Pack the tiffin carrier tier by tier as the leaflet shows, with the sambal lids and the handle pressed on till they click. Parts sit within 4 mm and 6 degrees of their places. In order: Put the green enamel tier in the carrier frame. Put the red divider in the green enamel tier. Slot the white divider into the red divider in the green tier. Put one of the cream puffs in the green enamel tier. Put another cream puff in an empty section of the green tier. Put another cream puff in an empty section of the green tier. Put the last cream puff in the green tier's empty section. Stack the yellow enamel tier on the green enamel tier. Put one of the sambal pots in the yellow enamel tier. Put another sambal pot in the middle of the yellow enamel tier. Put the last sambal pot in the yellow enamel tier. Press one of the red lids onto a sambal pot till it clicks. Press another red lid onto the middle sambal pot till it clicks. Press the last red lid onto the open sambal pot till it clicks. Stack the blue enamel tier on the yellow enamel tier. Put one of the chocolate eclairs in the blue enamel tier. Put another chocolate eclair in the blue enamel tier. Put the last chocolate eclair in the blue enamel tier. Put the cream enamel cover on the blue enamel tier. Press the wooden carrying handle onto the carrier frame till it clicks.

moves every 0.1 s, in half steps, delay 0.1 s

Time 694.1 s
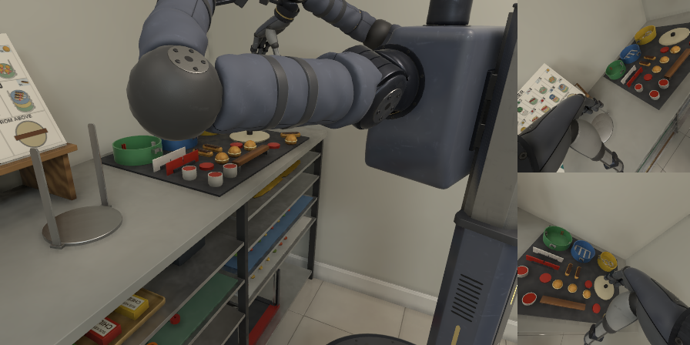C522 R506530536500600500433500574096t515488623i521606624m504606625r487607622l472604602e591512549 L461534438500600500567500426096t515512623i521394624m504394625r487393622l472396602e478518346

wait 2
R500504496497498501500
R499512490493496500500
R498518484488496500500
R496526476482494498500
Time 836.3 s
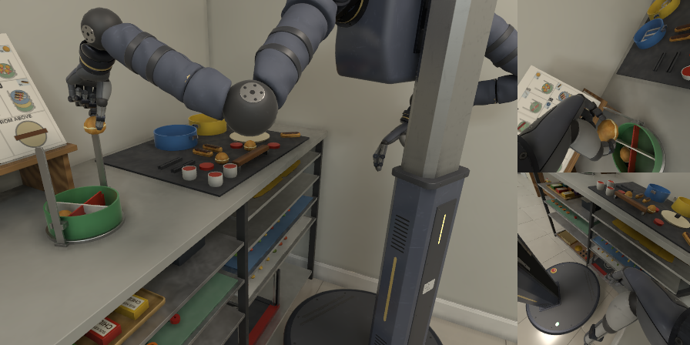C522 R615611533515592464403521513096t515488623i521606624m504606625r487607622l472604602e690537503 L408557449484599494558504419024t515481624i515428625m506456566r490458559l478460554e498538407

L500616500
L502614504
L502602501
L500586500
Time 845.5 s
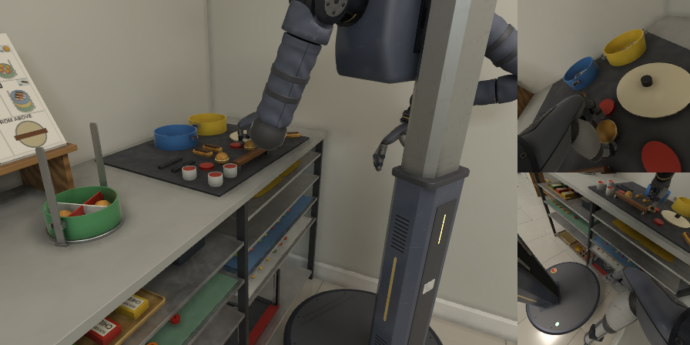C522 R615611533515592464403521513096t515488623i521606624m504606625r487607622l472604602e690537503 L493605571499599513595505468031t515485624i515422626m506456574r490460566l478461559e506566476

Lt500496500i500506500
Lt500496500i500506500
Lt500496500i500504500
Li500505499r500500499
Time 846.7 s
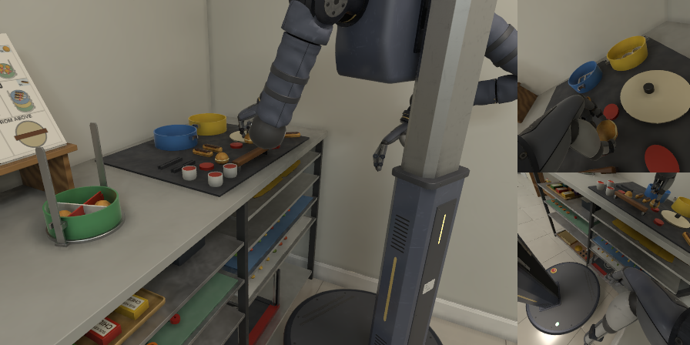C522 R615611533515592464403521513096t515488623i521606624m504606625r487607622l472604602e690537503 L493595571499599513595505469024t515481625i515429625m506456568r490460560l478460555e506566478

L500468500
L500478500
hold
hold
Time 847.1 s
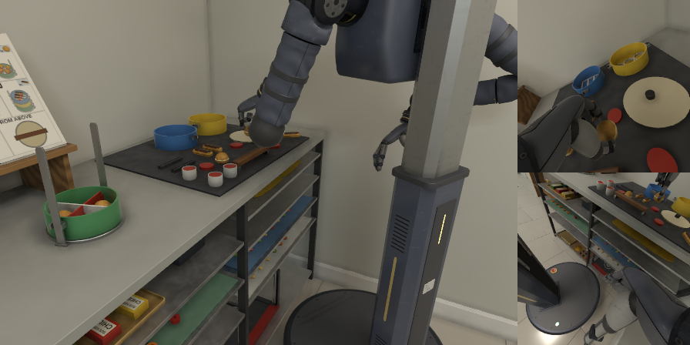C522 R615611533515592464403521513096t515488623i521606624m504606625r487607622l472604602e690537503 L493590571499599513595505469024t515481625i515429625m507456566r490459559l478460554e505566479

hold
L486494489500498500500e487496494
L470486476500494500500e479496484
L452478464500490500500e475496476
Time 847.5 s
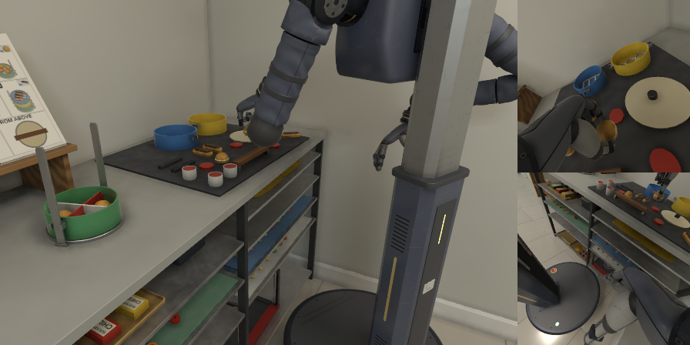C522 R615611533515592464403521513096t515488623i521606624m504606625r487607622l472604602e690537503 L490589568499599513595505471024t515481625i515429625m507456566r490459559l478460554e503565477

L438474453500486500500e473494468
L427470443500484500500e467490462
L421466437500482500500
L418464435498482499500
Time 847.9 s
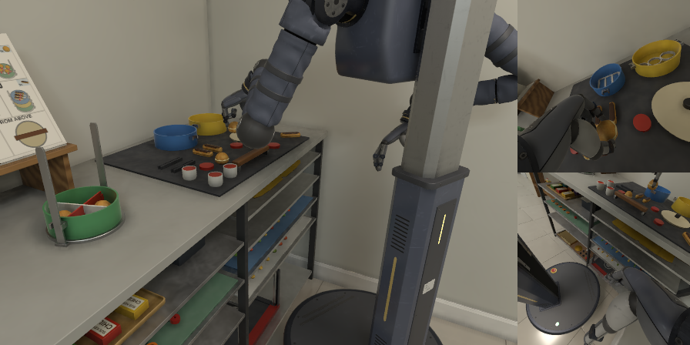C522 R615611533515592464403521513096t515488623i521606624m504606625r487607622l472604602e690537503 L475582557497599513598505482024t515481625i515429625m507456566r490459559l478460554e496563469

L416464434498482499500
L418464432499482502500
L421464430499482502500e467480455
L421464430500480500500e466476457
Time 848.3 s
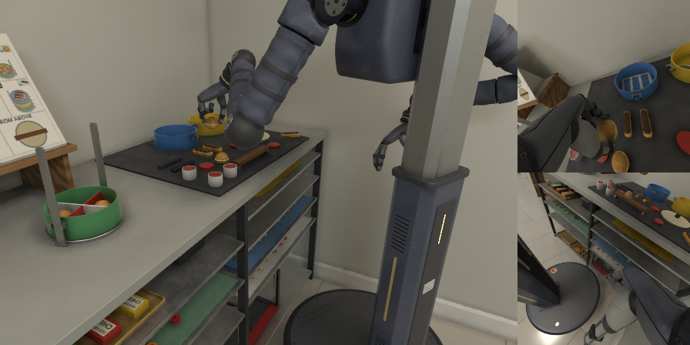C522 R615611533515592464403521513096t515488623i521606624m504606625r487607622l472604602e690537503 L460576544496599512600505493024t515481625i515429625m507456566r490459559l478460554e492561463

L421464430500480500500
L424464427500482500500
L425462425499482502500
L426464423499482502500
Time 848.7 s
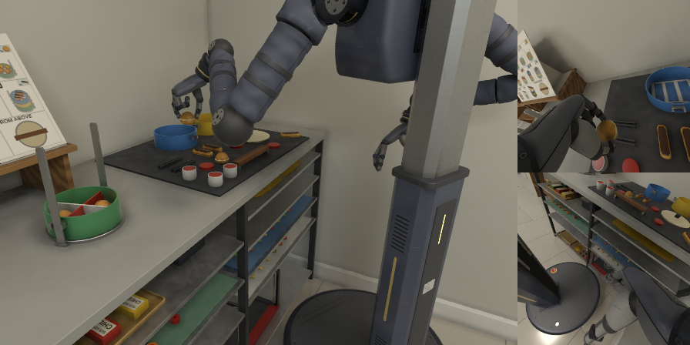C522 R615611533515592464403521513096t515488623i521606624m504606625r487607622l472604602e690537503 L443568529495599512600505507024t515481625i515429625m507456566r490459559l478460554e486556453

L427464424500480500500
L431464422498480499500e479474463
L432462420497482501500e477470461
L435462417499482502500e483474463
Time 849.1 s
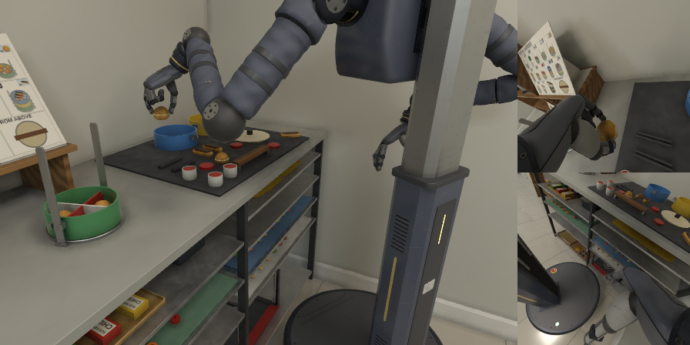C522 R615611533515592464403521513096t515488623i521606624m504606625r487607622l472604602e690537503 L426559510493599511597505522024t515481625i515429625m507456566r490459559l478460554e480550443

L436464415500480500500t499493499r500499499e488476466
L439464413500480500500
L443464411499482502500
L447464409499482502500
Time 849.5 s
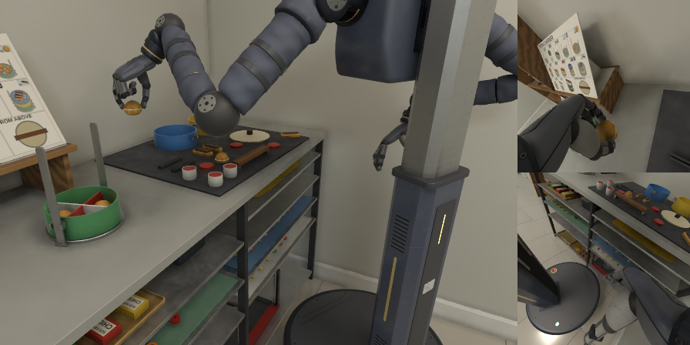C522 R615611533515592464403521513096t515488623i521606624m504606625r487607622l472604602e690536503 L413551491491599510593505536023t514481625i515429625m507456566r490458559l478460554e478545436

L450466408497482501500
L451472406498480499500
L449482405500480500500
L449500405499480502500e506490473
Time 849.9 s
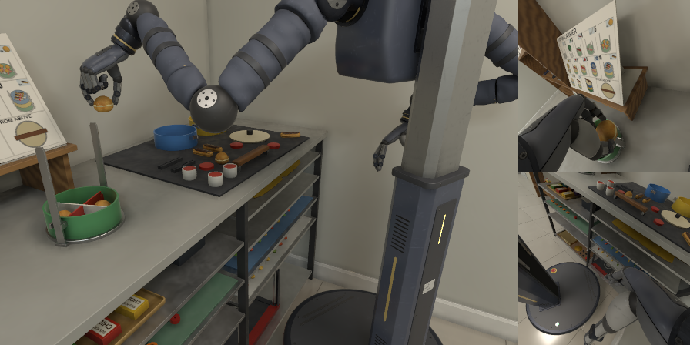C522 R615611533515592464403521513096t515488623i521606624m504606625r487607622l472604602e690537503 L403546473491599509588504547023t514481625i515429625m507456566r490458559l478460554e478542432

L452522409499482502500e512496474
L458554421499484502500e521510483
L468580439499488502500e528522490
L480600461497492501500e534528496
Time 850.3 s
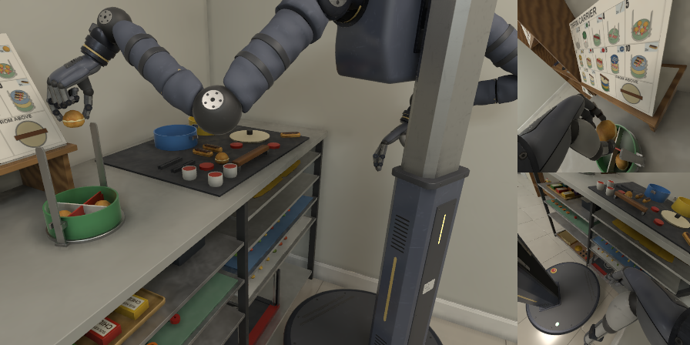C522 R615611533515592464403521513096t515488623i521606624m504606625r487607622l472604602e690537503 L393555454489599507581504558023t514481625i515429625m507456566r490458559l478460554e482543427

L489608476499494502500e534530503
L497612491e534532506
L501612498e531530511
L502600501e526526512
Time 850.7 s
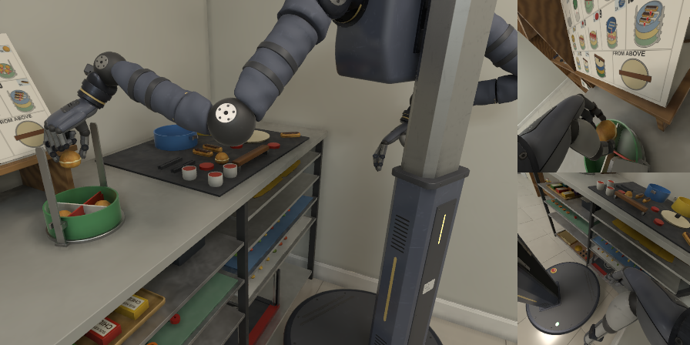C522 R615611533515592464403521513096t515488623i521606624m504606625r487607622l472604602e690537503 L391579450489599507580505560023t514481625i515429625m507456566r490458559l478460554e488549428

L501584503e518520512
L501560503t501493499
L502538501
L502518501500500500500
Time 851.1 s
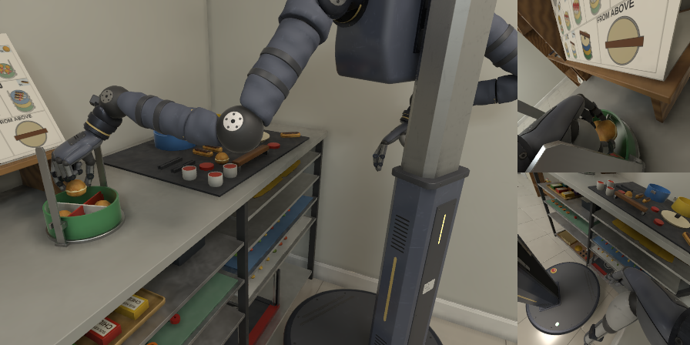C522 R615611533515592464403521513096t515488623i521606624m504606625r487607622l472604602e690537503 L391592450489599507580505560024t514481625i515429625m507456566r490458559l478460554e491552430

hold
hold
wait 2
L502510501
L502520501
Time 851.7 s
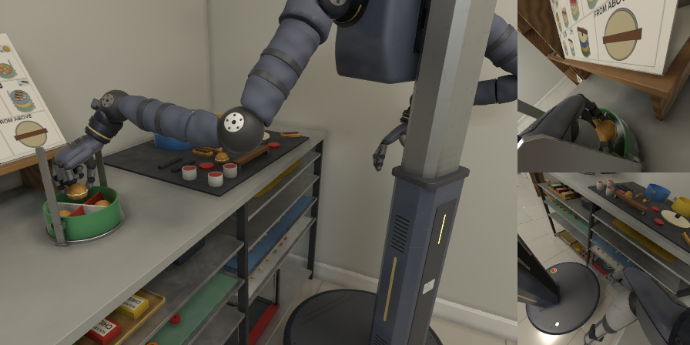C522 R615611533515592464403521513096t515488623i521606624m504606625r487607622l472604602e690537503 L391594451489599507580505560024t514481625i515429625m507456566r490458559l478460554e491552431

L502526501
L500524500
L500524500
L500522500
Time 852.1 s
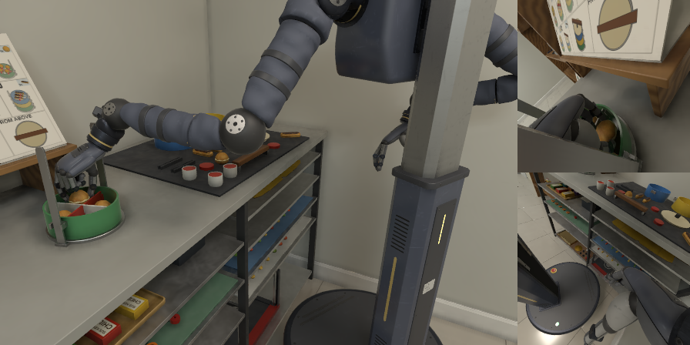C522 R615611533515592464403521513096t515488623i521606624m504606625r487607622l472604602e690537503 L391599451489599507580505560024t514481625i515429625m507456566r490458559l478460554e492554432

L502520501
L500518500t501494499i501505499
L500512500t500498500i500502500
L503508499t499501500i500499500
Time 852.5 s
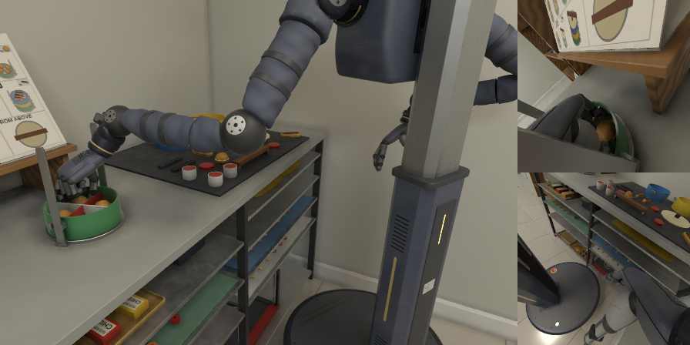C522 R615611533515592464403521513096t515488623i521606624m504606625r487607622l472604602e690537503 L391603451489599507580505560024t515481625i515428626m506456566r490458559l478460554e492554433

Lt499503500i500498500
Lt498504500i500498500
hold
Lt498505500
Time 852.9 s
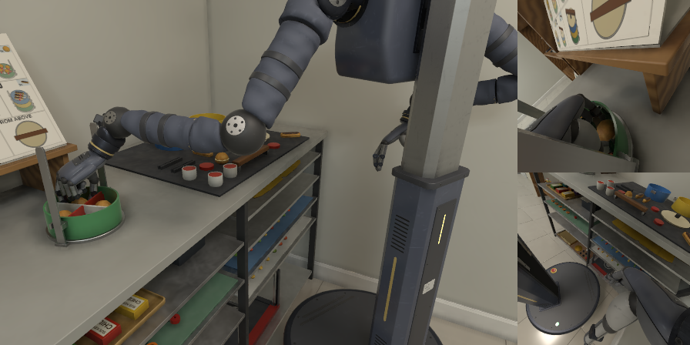C522 R615611533515592464403521513096t515488623i521606624m504606625r487607622l472604602e690537503 L391603451489599507580505560025t515481625i514426626m506456566r490458559l478460554e492554433

Li500498500
Lt498506500
Lt497507500
hold
Lt497508499i500498499
Lt497507499
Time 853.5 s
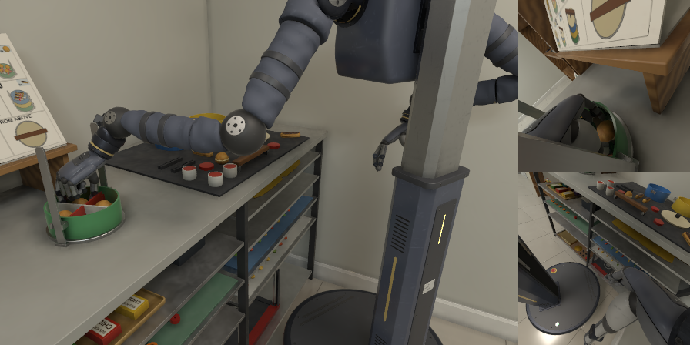C522 R615611533515592464403521513096t515488623i521606624m504606625r487607622l472604602e690537503 L391603451489599507580505560028t515484625i515426625m506456566r490458559l478460554e492554433

hold
hold
Lt497506500i499496501
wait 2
Lt497505500
L504496498i499497500
L504482498
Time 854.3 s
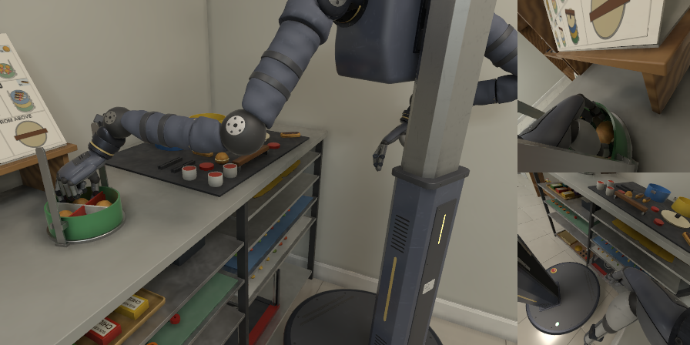C522 R615611533515592464403521513096t515488623i521606624m504606625r487607622l472604602e690537503 L391603451489599507580505560031t514487625i515425626m506456566r490458559l478460554e492554433

L508462498
L524440504501504503500t498500500
L543430511502506501500t502502500i501493500m500500503r500500502l500500502e524496466
L568438520500508500500t502502500i501494500m500500506r500500503l501502503e541500462
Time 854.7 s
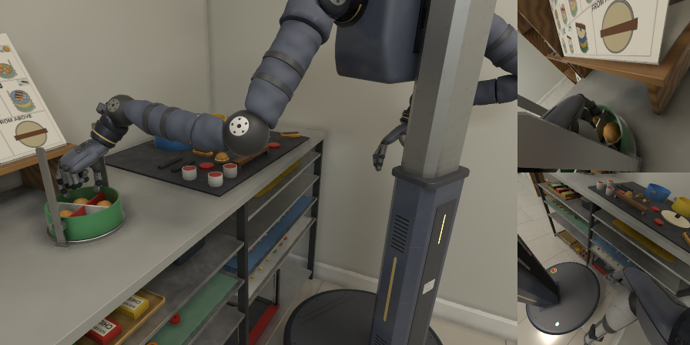C522 R615611533515592464403521513096t515488623i521606624m504606625r487607622l472604602e690537503 L396592452488599507581505558036t512489624i514421626m506456567r490458559l478460554e495554429

L590452527500512500500t503500500i501496500m500500506r500500504e556508465
L605472530503514499500m500500504l501501503e573514468
L609486530503514499500m500500502r500500502l500500503e578512472
L609496535503514499500r500500502l500500502e579510477
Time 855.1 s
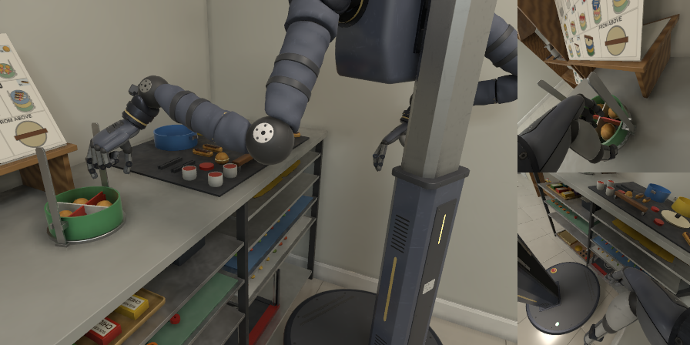C522 R615611533515592464403521513096t515488623i521606624m504606625r487607622l472604602e690537503 L417585458488599509586506551038t515490624i515417626m506457573r490459563l479461558e510556422

L608504539503514499500m500500501e577508483
L602508549503514499500r500501501e569506490
L596508562503516499500r500501501e558506499
L585508574501516498500r500501501e543510511
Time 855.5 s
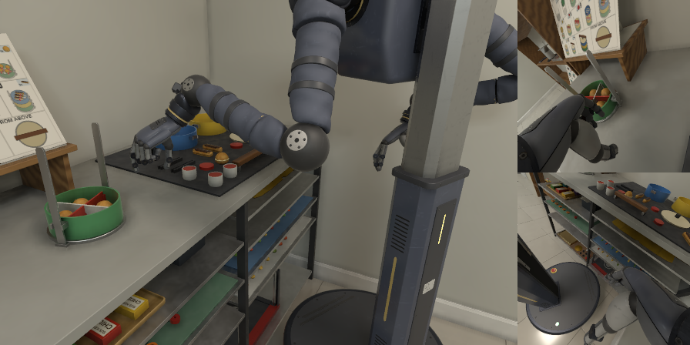C522 R615611533515592464403521513096t515488623i521606624m504606625r487607622l472604602e690537503 L439586468489599512591505541038t515489624i515417626m506457574r490459565l479462559e525558419

L577508583501516498500e529514521
L567508591503516499500r500500501e516520530
L561506597503516499500e507524538
L555506600504514498500e500526548
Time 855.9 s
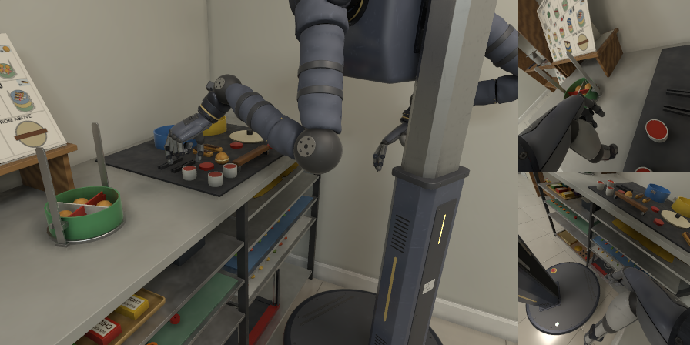C522 R615611533515592464403521513096t515488623i521606624m504606625r487607622l472604602e690537503 L454587487490599514595505531038t515489624i515417626m506457574r490460566l479461559e529562425

L548506603503514499500e495526556
L541508605503516499500e490526563
L538508608503516499500e484524566
L535506608503514499500e467518562
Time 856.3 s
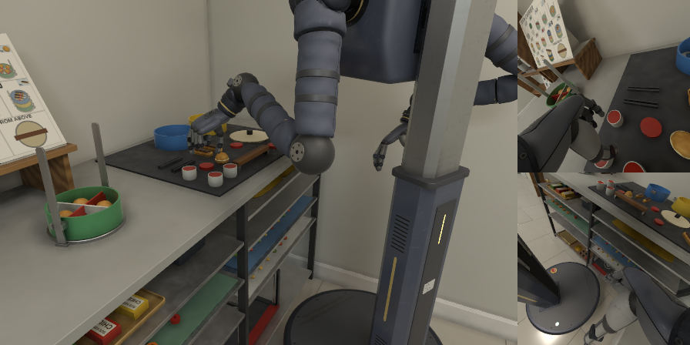C522 R615611533515592464403521513096t515488623i521606624m504606625r487607622l472604602e690537503 L463589510492598516598504520038t515489624i515417626m506457574r490460566l479461559e527567438

L531506606503514499500e460512562
L523506593501512498500e470510561
L518504579501510498500e472508554
L514502559503508499500e475504539
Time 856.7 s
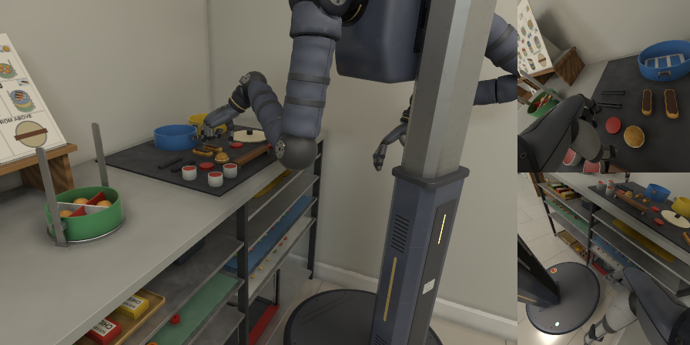C522 R615611533515592464403521513096t515488623i521606624m504606625r487607622l472604602e690537503 L469590530494598518599504512038t515489624i515417626m506457574r490460566l479461559e520570451

L509502541503506499500e474500521
L504500519e482498510
L501500506
hold
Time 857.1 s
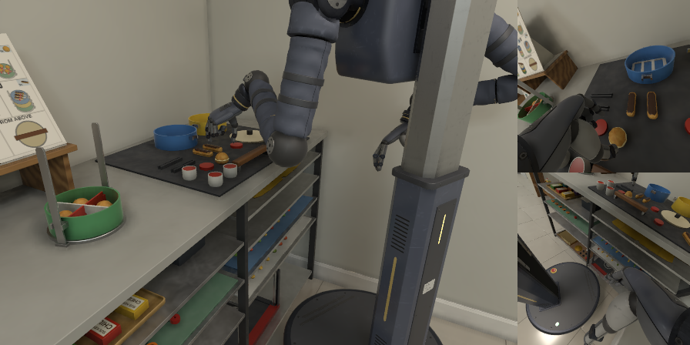C522 R615611533515592464403521513096t515488623i521606624m504606625r487607622l472604602e690537503 L470590536495598519599504509038t515489624i515417626m506457574r490460566l479461559e517570454

hold
hold
L498516499
L498536499
L500552500
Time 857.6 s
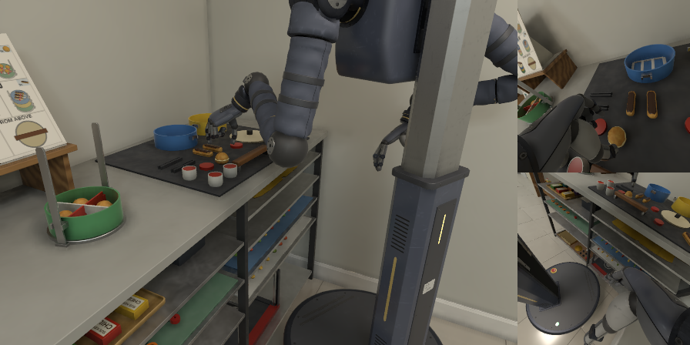C522 R615611533515592464403521513096t515488623i521606624m504606625r487607622l472604602e690537503 L470594536495598519599503509038t515489624i515417626m506457574r490460566l479461559e518570453

L500558500
L501552498
L500536500
L500518500
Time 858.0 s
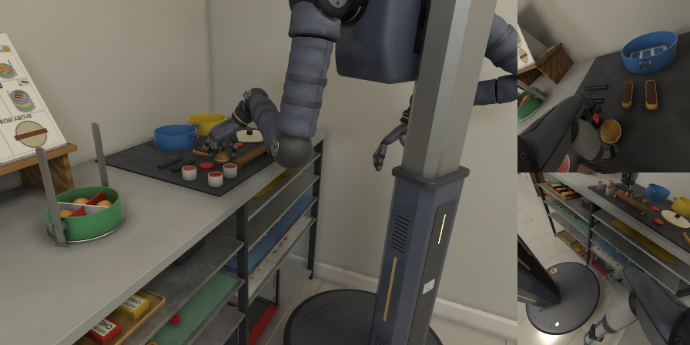C522 R615611533515592464403521513096t515488623i521606624m504606625r487607622l472604602e690537503 L470604536495598519599503509038t515489624i515417626m506457574r490460566l479461559e520570452

hold
hold
Lt500496500i500504500
Li500505500
Lt500496500
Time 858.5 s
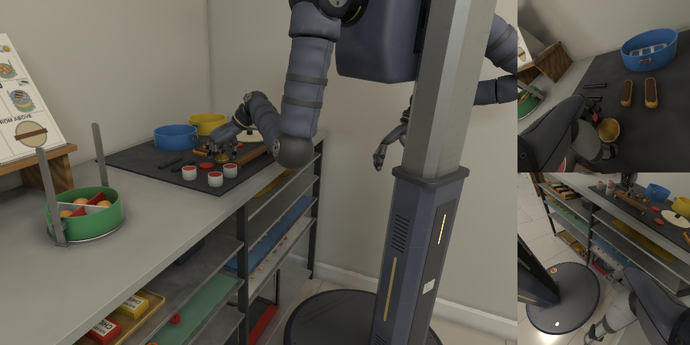C522 R615611533515592464403521513096t515488623i521606624m504606625r487607622l472604602e690537503 L470605536495598519600503509035t515488625i515419626m506457574r490460566l479461559e520570452

Lt500496500i500505500
Lt500496500i500505500
Lt500496500i500505500
Lt500496500i500506500
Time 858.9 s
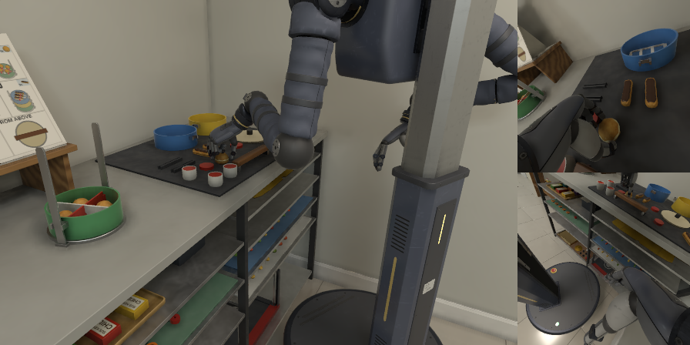C522 R615611533515592464403521513096t515488623i521606624m504606625r487607622l472604602e690537503 L470605536495598519600503509027t515483625i515425626m506457574r490460566l479461559e520570452

Lt500496500i500506500
Lt500499500i500502500
Lt500494499i501506499m500500498r500500498l500499499
L500498500m500500497r500500497l501499498
L500490500t500492499i500508499m500500497l501500497e491498499
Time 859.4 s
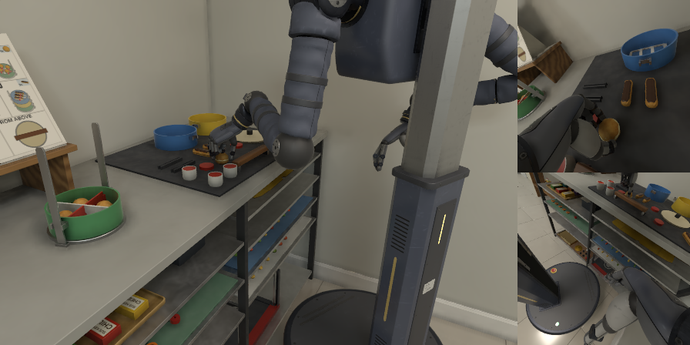C522 R615611533515592464403521513096t515488623i521606624m504606625r487607622l472604602e690537503 L470605536495598519599503509024t515481625i515428626m507456573r490460565l479461559e520570452

L500476500m500500497r500500497l500500497
L500462500m500500497r500500497
L500454500i501507498m500500497r500500497l500499498
L500454500
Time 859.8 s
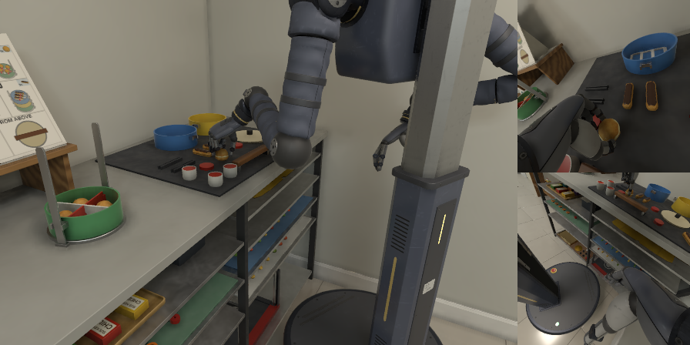C522 R615611533515592464403521513096t515488623i521606624m504606625r487607622l472604602e690537503 L470599536495598519600503509024t515481625i514428626m507456569r490460561l479461555e518569452

L499458502
L499468502m500499499r499499499l500499499
L500478500
L500488500
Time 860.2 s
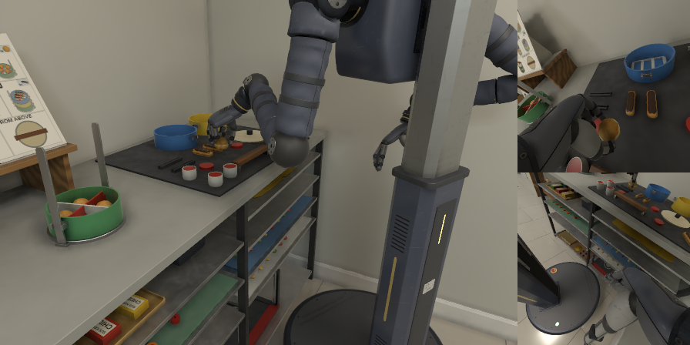C522 R615611533515592464403521513096t515488623i521606624m504606625r487607622l472604602e690537503 L470591536495598519599503509024t515481625i515429625m507456567r490459560l478459554e517570454

hold
hold
hold
L493498486500498500500
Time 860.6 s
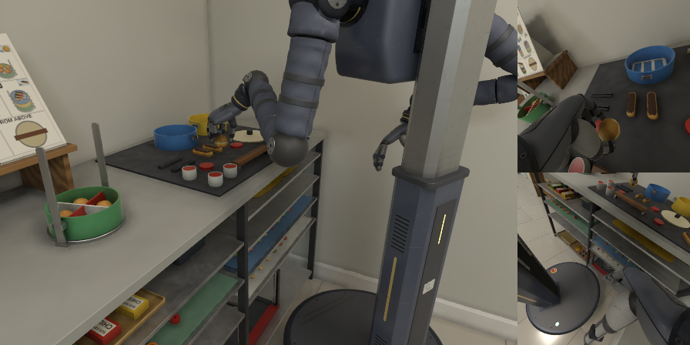C522 R615611533515592464403521513096t515488623i521606624m504606625r487607622l472604602e690537503 L470590536495598519599503509024t515481625i515429625m507456567r490459559l478459553e517570455

L482498469500496500500e490494475
L469496449500494500500
L458494432500490500500
L451492421500488500500
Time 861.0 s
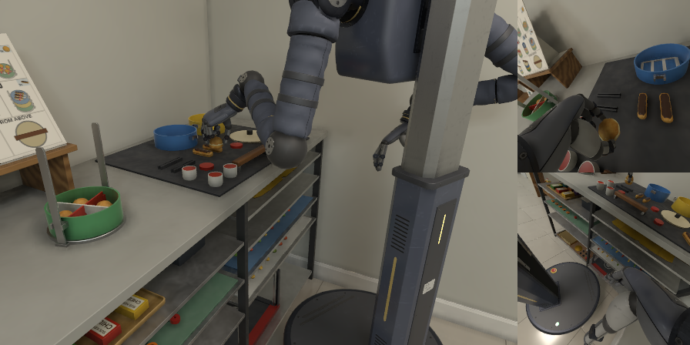C522 R615611533515592464403521513096t515488623i521606624m504606625r487607622l472604602e690537503 L464589526494598519599503514024t515481625i515429625m507456567r490459559l478459553e516568447

L447492413500488500500e491480437
L444492409499488502500e490476434
L444492409499486502500e494476439
L444492409500486500500
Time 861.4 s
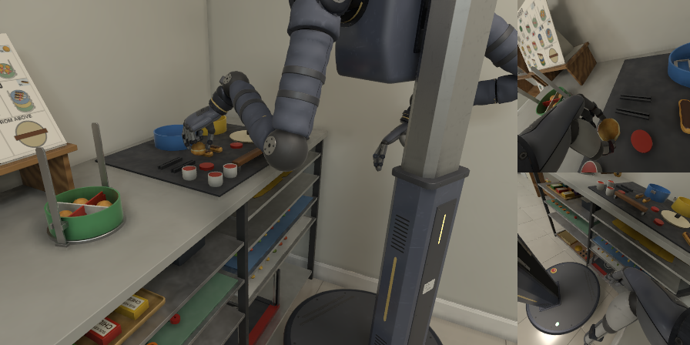C522 R615611533515592464403521513096t515488623i521606624m504606625r487607622l472604602e690537503 L452588507492598518597504523024t515481625i515429625m507456567r490459559l478459553e514563433

L444492409500488500500
L444492409498488499500
L444492409498486499500
L444492409499486502500e499474457
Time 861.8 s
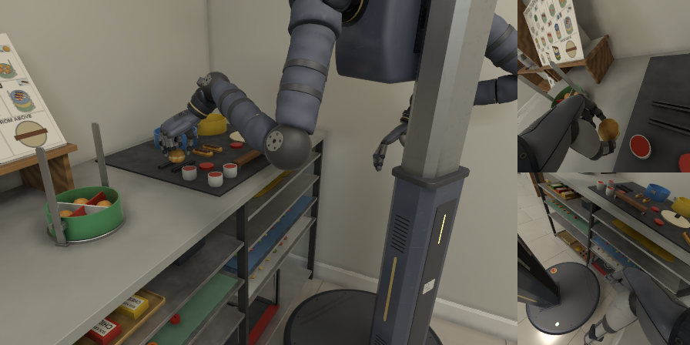C522 R615611533515592464403521513096t515488623i521606624m504606625r487607622l472604602e690537503 L440586488491598517595503532024t515481625i515429625m507455567r490459559l478459553e515558423

L445492408499486502500e499472457
L444492406499488502500
L443492408500488500500
L444492409500486500500
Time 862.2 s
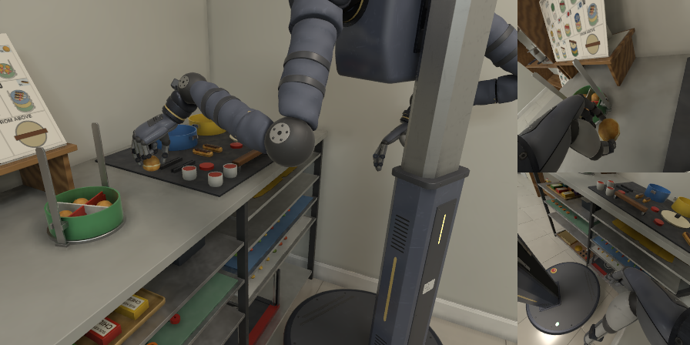C522 R615611533515592464403521513096t515488623i521606624m504606625r487607622l472604602e690537503 L429584470489598516592503540024t515481625i515429625m507455567r490459559l478459553e515554417

L444492409499486502500e491480477
L444496409499486502500e488480478
L444502409500486500500e486482484
L446510410500488500500
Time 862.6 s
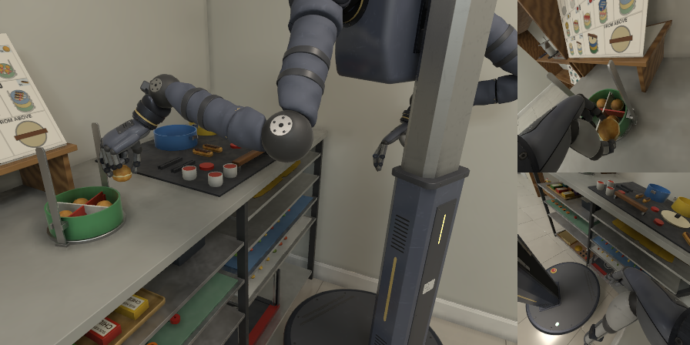C522 R615611533515592464403521513096t515488623i521606624m504606625r487607622l472604602e690537503 L416584448488598515587503550024t515481625i515429625m507455567r490459559l478459553e512549411

L448518414499488502500
L457528430497490501500
L469538449497492501500
L482538472
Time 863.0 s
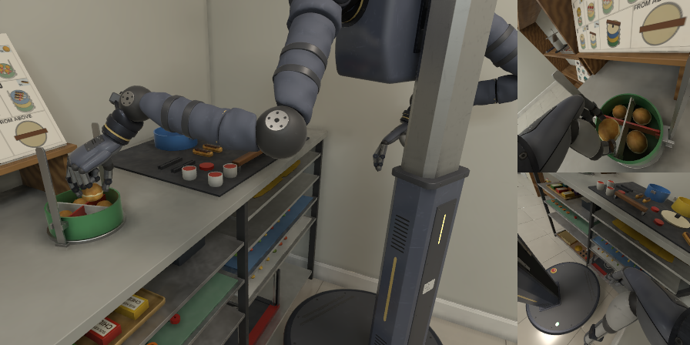C522 R615611533515592464403521513096t515488623i521606624m504606625r487607622l472604602e690537503 L406589433487598514583503556024t515481625i515429625m507455567r490459559l478459553e509548411

L493530488
L499516497
hold
hold
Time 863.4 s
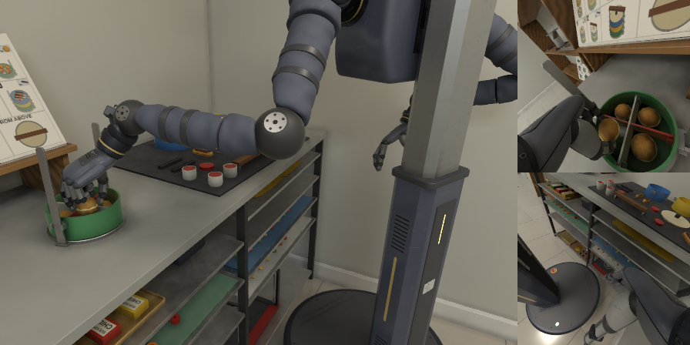C522 R615611533515592464403521513096t515488623i521606624m504606625r487607622l472604602e690537503 L405594431486598513582504556024t515481625i515429625m507455567r490459559l478459553e509549412

hold
hold
L501510503502498501500
L501520503
L500526500e499502502
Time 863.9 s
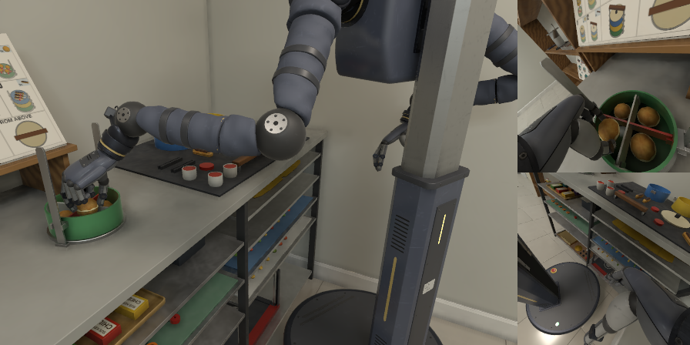C522 R615611533515592464403521513096t515488623i521606624m504606625r487607622l472604602e690537503 L405596432486598514582504557024t515481625i515429625m507455567r490459559l478459553e510550413

L500524500
L500522500
L500522500501500498500
L500520500
